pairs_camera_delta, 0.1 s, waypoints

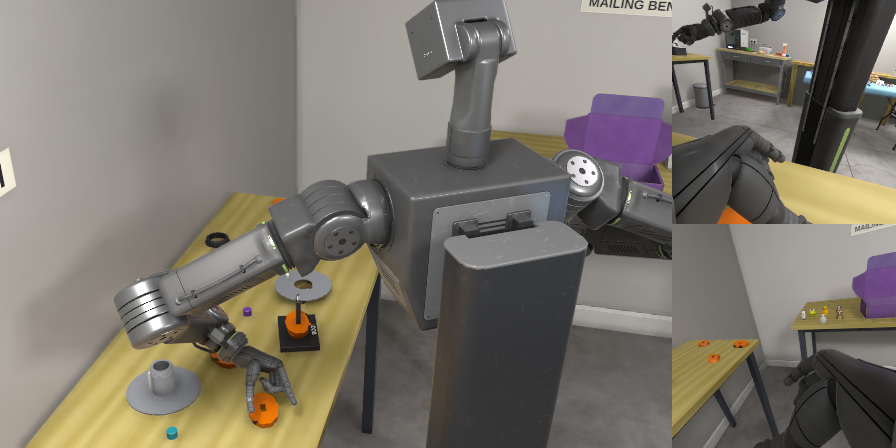R 397 56 1729, -76 48 45, 24 -44 86, 44, tips 12 0 104, 13 78 105, 5 36 62, -9 34 55, -18 33 50. L -117 332 1389, 22 92 -31, -95 13 -28, 47, tips 12 3 105, 13 -78 107, 5 -37 62, -8 -34 55, -18 -33 50. Base. Camera 1000, 2 -89 -46

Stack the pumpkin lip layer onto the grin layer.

R: position x=+1 y=+0 z=+1 rotation rx=-0.2 ry=-0.8 rz=-0.3 grip=-1 thumb thumb_x=+0 thumb_y=-1 thumb_z=+0 index index_x=+0 index_y=+0 index_z=+0 middle middle_x=+0 middle_y=+0 middle_z=+0 little little_x=+1 little_y=+0 little_z=+0 | L: position x=+0 y=+0 z=+1 rotation rx=-0.1 ry=+0.0 rz=+0.0 grip=-1 thumb thumb_x=+0 thumb_y=+0 thumb_z=+0 index index_x=+0 index_y=-4 index_z=-2 middle middle_x=+0 middle_y=+0 middle_z=+0 little little_x=+0 little_y=+0 little_z=+0 | base forward=-8 left=+56 turn_left=-9.6
